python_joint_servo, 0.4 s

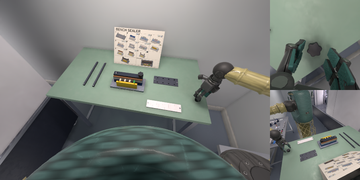R joints 67 88 100 126 -99 -79 17, 514 -482 69, 1 -1 -100, 35 -94 1, 56. Torso joints 719. Base. Head -3 54. Camera 123 -5 698, 59 -3 -81, -5 -100 0
arm.servo_j([1.168, 1.545, 1.740, 2.193, -1.726, -1.385, 0.301])
arm.gripper.move(0.056)
torso.move(0.719)
base.move(0.000, 0.000, 0.000)
head.move(-0.055, 0.940)

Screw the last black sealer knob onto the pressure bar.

arm.servo_j([1.155, 1.536, 1.715, 2.179, -1.737, -1.355, 0.298])
